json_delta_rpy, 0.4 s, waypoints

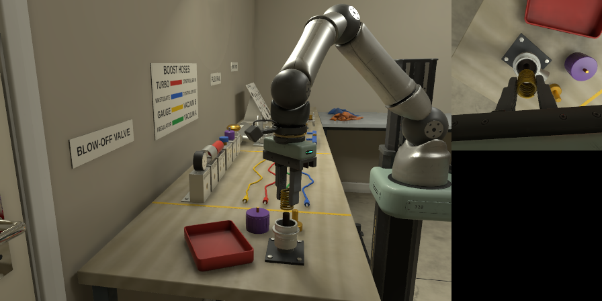R 417 -369 129, 0 0 -100, -71 -71 0, 27. Base. Camera 1146 -349 400, -95 -20 -23, -20 98 -1

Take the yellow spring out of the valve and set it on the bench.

{"arm": {"position": {"x": -43.6, "y": 53.4, "z": 4.5}, "rotation": {"roll": 0.1, "pitch": 0.0, "yaw": 0.0}, "grip": 0.16}, "base": {"forward": -0.2, "left": 0.0, "turn_left": 0.0}}
